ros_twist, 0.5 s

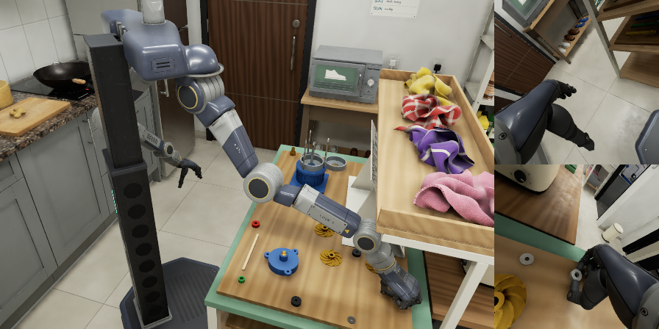R 439 -713 811, 5 3 -100, 50 -87 1, 10, tips 17 28 106, 18 63 108, 6 44 68, -10 41 61, -22 40 55. L 190 288 669, 0 0 -100, -96 -29 0, 96, tips 15 12 123, 21 -106 124, 4 -106 125, -13 -107 122, -28 -104 102. Base. Camera -243 -1087 1655, 40 75 -53, 89 -46 2

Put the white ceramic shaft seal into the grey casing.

right_twist: {linear: {x: -0.006, y: 0.107, z: 0.080}, angular: {x: 0.00, y: 0.00, z: 0.27}}
right_gripper: {position: 0.007}
right_thumb: {thumb_x: 0.000, thumb_y: 0.000, thumb_z: 0.000}
right_index: {index_x: 0.000, index_y: 0.000, index_z: 0.000}
right_middle: {middle_x: 0.000, middle_y: 0.000, middle_z: 0.000}
right_ring: {ring_x: 0.000, ring_y: 0.000, ring_z: 0.000}
right_little: {little_x: 0.000, little_y: 0.000, little_z: 0.000}
left_twist: {linear: {x: 0.001, y: -0.001, z: 0.000}, angular: {x: 0.00, y: 0.00, z: 0.00}}
left_gripper: {position: 0.096}
left_thumb: {thumb_x: 0.000, thumb_y: 0.000, thumb_z: 0.000}
left_index: {index_x: 0.000, index_y: 0.000, index_z: 0.000}
left_middle: {middle_x: 0.000, middle_y: 0.000, middle_z: 0.000}
left_ring: {ring_x: 0.000, ring_y: 0.000, ring_z: 0.000}
left_little: {little_x: 0.000, little_y: 0.000, little_z: 0.000}
cmd_vel: {linear: {x: 0.000, y: 0.000}, angular: {z: 0.000}}
